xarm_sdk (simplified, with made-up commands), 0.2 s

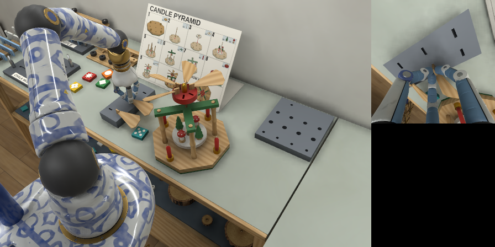R 487 326 60, 1 4 -100, 46 -89 -3, 2, tips 0 -8 145, 11 6 146, -7 1 146. Base. Camera -89 -444 879, 52 46 -72, 60 -80 -8
arm.set_servo_cartesian([487.0, 325.7, 60.1, -178.2, -1.3, 27.7])
arm.set_gripper_position(14)
arm.move_thumb(0.0, -8.4, 145.2)
arm.move_index(10.5, 6.1, 146.3)
arm.move_middle(-6.9, 1.2, 145.6)
base.move(0.0, 0.0, 0.0)

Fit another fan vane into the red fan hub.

arm.set_servo_cartesian([487.4, 325.0, 81.8, -178.2, -1.4, 27.6])
arm.set_gripper_position(0)
arm.move_thumb(0.0, -0.9, 141.4)
arm.move_index(-1.0, -0.9, 139.5)
arm.move_middle(3.8, -2.2, 139.2)
base.move(0.2, 0.0, 0.0)
